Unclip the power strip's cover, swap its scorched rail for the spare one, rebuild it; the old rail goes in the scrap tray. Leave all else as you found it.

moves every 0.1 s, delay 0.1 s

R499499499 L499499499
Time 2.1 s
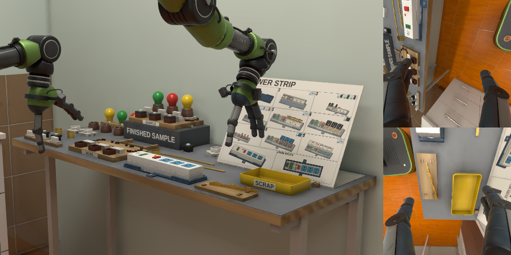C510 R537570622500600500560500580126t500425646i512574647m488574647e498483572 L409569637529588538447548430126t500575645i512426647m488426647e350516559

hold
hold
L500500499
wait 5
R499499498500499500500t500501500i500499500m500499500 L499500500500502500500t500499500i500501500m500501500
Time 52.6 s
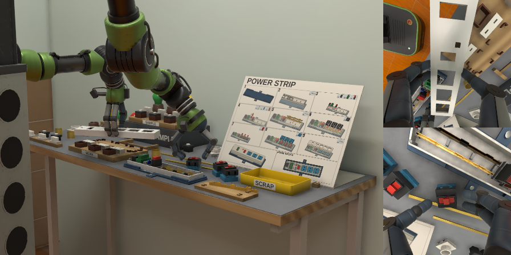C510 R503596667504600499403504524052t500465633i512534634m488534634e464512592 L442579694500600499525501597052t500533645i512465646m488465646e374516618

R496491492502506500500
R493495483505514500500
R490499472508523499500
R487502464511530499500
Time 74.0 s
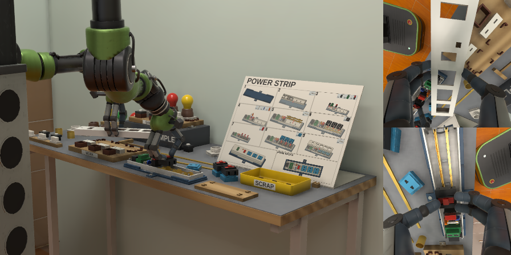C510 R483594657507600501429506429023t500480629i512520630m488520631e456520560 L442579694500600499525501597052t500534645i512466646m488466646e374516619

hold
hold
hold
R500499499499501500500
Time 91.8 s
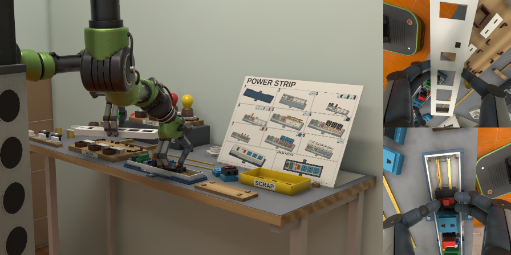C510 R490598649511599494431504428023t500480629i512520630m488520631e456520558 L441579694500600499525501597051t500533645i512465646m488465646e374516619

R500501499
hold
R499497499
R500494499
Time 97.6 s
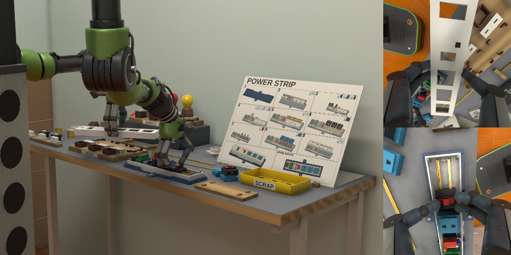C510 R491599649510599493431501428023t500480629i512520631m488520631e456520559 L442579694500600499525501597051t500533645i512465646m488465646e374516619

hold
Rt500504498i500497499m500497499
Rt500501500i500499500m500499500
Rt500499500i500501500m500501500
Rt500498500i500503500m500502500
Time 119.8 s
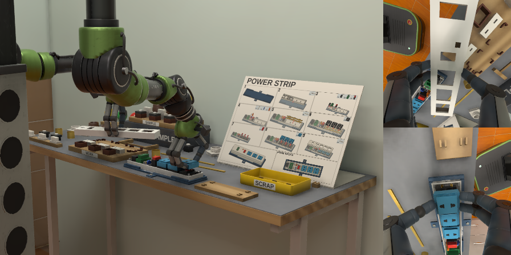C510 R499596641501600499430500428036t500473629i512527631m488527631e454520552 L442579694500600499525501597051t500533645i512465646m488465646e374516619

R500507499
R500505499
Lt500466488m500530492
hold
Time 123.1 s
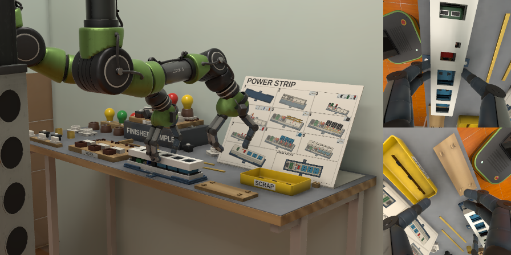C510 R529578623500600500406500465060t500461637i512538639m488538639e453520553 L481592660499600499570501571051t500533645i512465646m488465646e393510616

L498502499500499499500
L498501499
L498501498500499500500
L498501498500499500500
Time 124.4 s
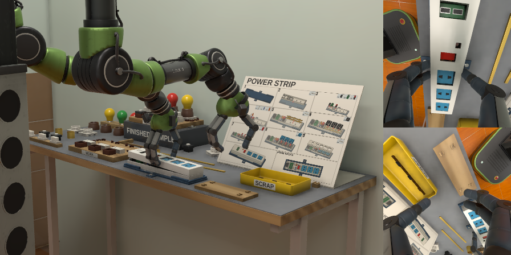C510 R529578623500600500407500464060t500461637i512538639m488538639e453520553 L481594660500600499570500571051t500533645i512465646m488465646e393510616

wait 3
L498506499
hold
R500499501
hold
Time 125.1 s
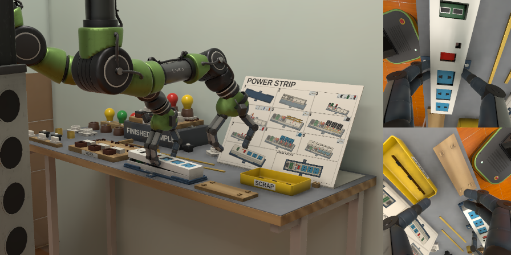C510 R529577623500600500407500464060t500461637i512538639m488538639e453520554 L481594660500600499570500572051t500533645i512465646m488464646e394509616

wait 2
L498503500
L498500500
L498496500
L498493499
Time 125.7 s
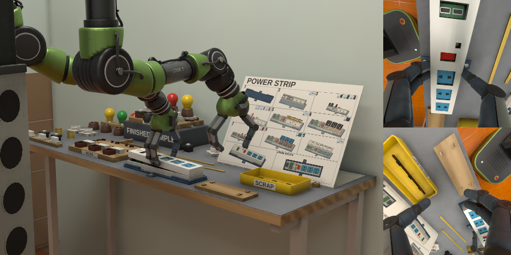C510 R529577623500600500407500464060t500461637i512538639m488538639e454520554 L481594660500600499570501572051t500533645i512465646m488465646e394510616

R498499499 L498491499
L498491499
hold
hold
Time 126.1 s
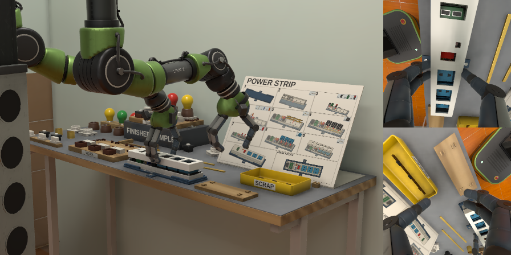C510 R529578623500600500407500465060t500461637i512538639m488538639e453520554 L481592660500600499570501572052t500533645i512465646m488465646e392510616

hold
hold
L500501500
L500503501500501500500
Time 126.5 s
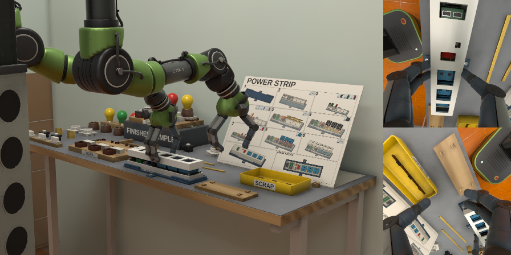C510 R529578623500600500407500464060t500461637i512538639m488538639e453520554 L481591660500600499569501572052t500533645i512465646m488465646e392510616

L499503500
L499503500
L499501499
L498501499500499500500
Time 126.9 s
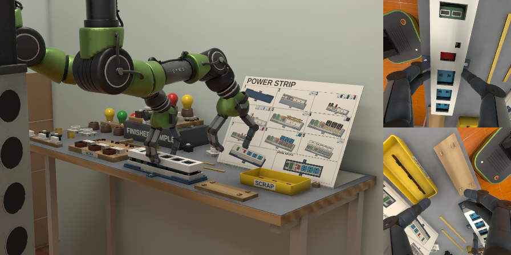C510 R529578623500600500407500464060t500461637i512538639m488538639e453520554 L481593660500600499570501571052t500533645i512465646m488465646e393510616

hold
L498501499500498500500
L498501499
hold
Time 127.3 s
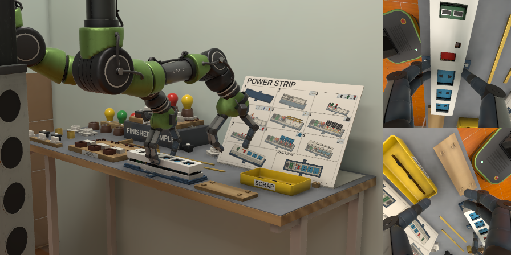C510 R529578623500600500407500464060t500461637i512538639m488538639e453520553 L481593660499600499569501572052t500533645i512465646m488465646e393510616

L499501499
L499502500500501500500
L499503500
L499503500
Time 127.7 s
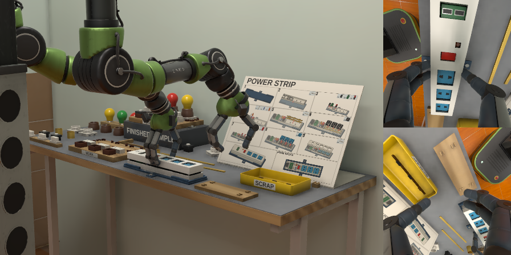C510 R529578623500600500407500464060t500461637i512538639m488538639e453520554 L481594660499600499569501572052t500533645i512465646m488465646e393510616

L500503500
L500503500
hold
hold
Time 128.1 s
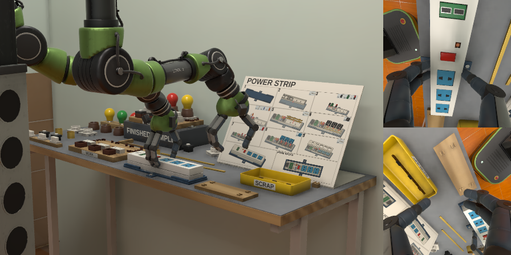C510 R529577623500600500407500464060t500461637i512538639m488538639e453520554 L481595660499600499569501572051t500533645i512465646m488464646e394509616

hold
L499504500
L499506500
L499508500
L499510499
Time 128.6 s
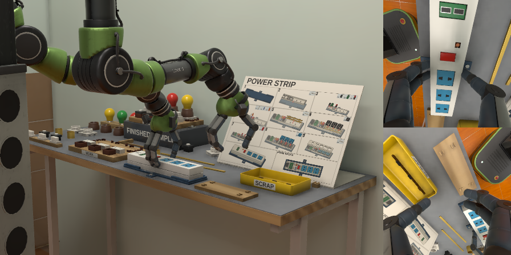C510 R529577623500600500407500464060t500461637i512538639m488538639e454520554 L481595660499600499569501572051t500533645i512464646m488464646e394509617

L499511499t500466486i500530492m500530492
L498512499
L498511499
L498509499
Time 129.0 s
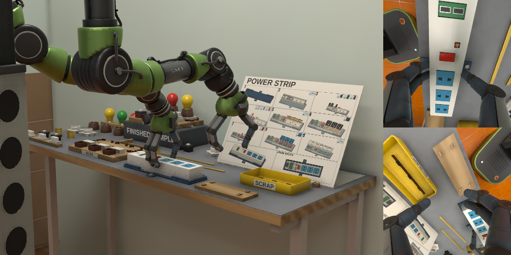C510 R528577623500600500407500464060t500461637i512538639m488538639e454520554 L481596660499600499569501572051t500531644i512463646m488463646e395508617

L498505498
L498501498
L498498498
L498496498
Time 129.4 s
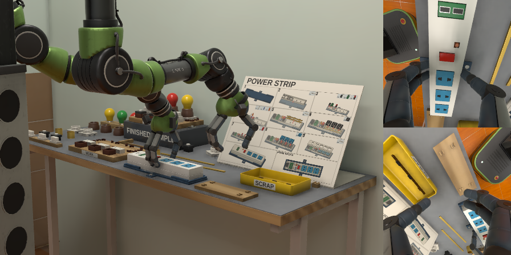C510 R529578623500600500407500464060t500461637i512538639m488538639e454520554 L481596660499600499569502572051t500531644i512463646m488463646e395509617

hold
L499495499
hold
hold
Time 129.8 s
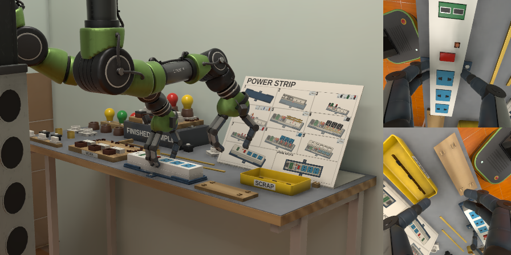C510 R529578623500600500407500465060t500461637i512538639m488538639e453520553 L481595660499600499569502572051t500532644i512464646m488463646e394509616

hold
L499497499t500474492i500523495m500522495
Lt500491498i500508499m500508499
L499498499t500501500i500499500m500499500
L499496499t500502500i500498500m500498500
L499487499t500502500i500497500m500497500
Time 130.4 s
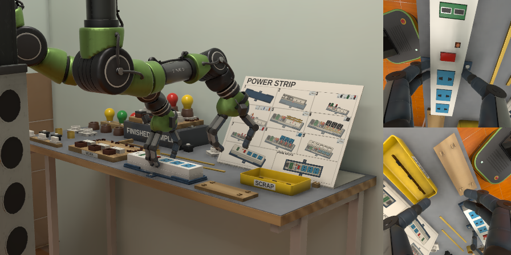C510 R529578623500600500407500464060t500461637i512538639m488538639e453520553 L481595660499600499569502572054t500534644i512463646m488463646e394509616

L498476499t500503500i500496500m500496500
L491464499500498500500t500514500i500488500m500488500
L482458498500495500500t500518501i500486500m500486500
L470459497500491500500
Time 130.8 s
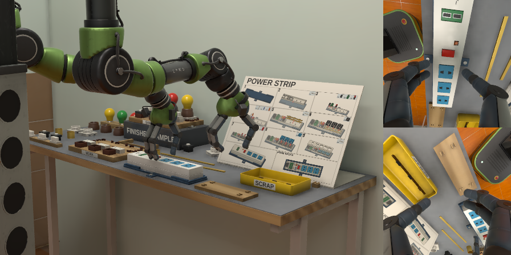C510 R529578623500600500407500464060t500461637i512538639m488538639e453520553 L480588660500600499569501572065t500539645i512458646m488458647e391511615

L462465495500489500500m500495500
L463474495500489500500i500498500
L470482496501491500500
L482490498
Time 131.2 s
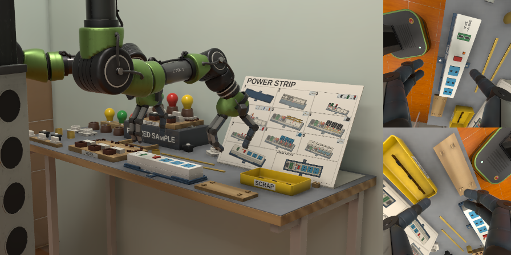C510 R529577623500600500407500464060t500461637i512538639m488538639e453520554 L469575658501600499560500580090t500554645i512447646m488447647e379516610

hold
hold
hold
hold
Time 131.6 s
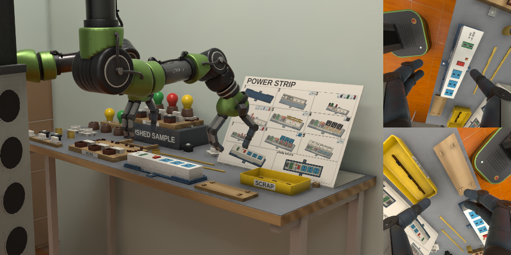C510 R529578623500600500407500464060t500461637i512538639m488538639e454520554 L465573658500600500556500583090t500554645i512447646m488447647e375517609

hold
hold
hold
hold
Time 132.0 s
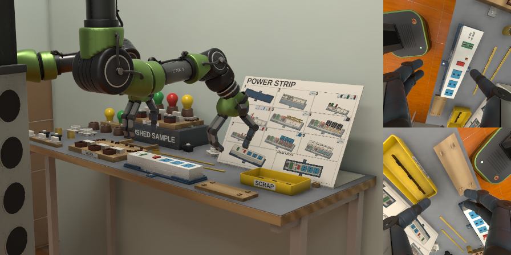C510 R529578623500600500407500464060t500461637i512538639m488538639e453520554 L465573658500600500556500583090t500554645i512447646m488447647e375517609

hold
hold
hold
hold
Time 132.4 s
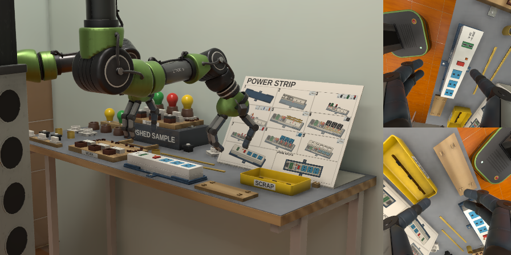C510 R529578623500600500407500464060t500461637i512538639m488538639e453520554 L465573658500600500556500583090t500554645i512447646m488447647e375517609

done
